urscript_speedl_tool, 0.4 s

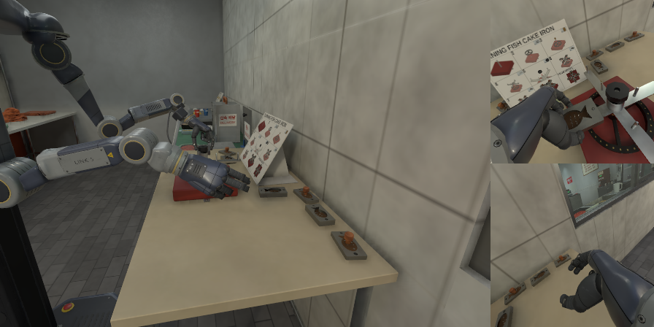R -25 244 573, 55 57 61, 74 0 -67, 51, tips 15 14 124, 24 79 125, 6 80 125, -10 41 66, -21 39 60. L -188 295 1080, 4 95 -31, -99 -1 -13, 33, tips 15 -15 124, 15 -80 125, 7 -45 62, -10 -42 56, -22 -42 51. Base. Camera 443, 0 33 95, 100 0 0

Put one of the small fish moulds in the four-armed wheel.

speedl(in_tool([0.000, 0.000, 0.000, 0.00, 0.00, 0.00]), a=5) # right
rq_move(121) # right
set_thumb([0.000, 0.000, 0.000]) # right
set_index([0.000, 0.000, 0.000]) # right
set_middle([0.000, 0.000, 0.000]) # right
set_ring([0.000, 0.000, 0.000]) # right
set_little([0.000, 0.000, 0.000]) # right
speedl(in_tool([-0.008, 0.001, 0.024, 0.00, 0.00, 0.00]), a=5) # left
rq_move(208) # left
set_thumb([0.000, 0.000, 0.000]) # left
set_index([0.000, 0.000, 0.000]) # left
set_middle([0.000, 0.000, 0.000]) # left
set_ring([0.000, 0.000, 0.000]) # left
set_little([0.000, 0.000, 0.000]) # left
set_base([0.000, 0.000, 0.000])
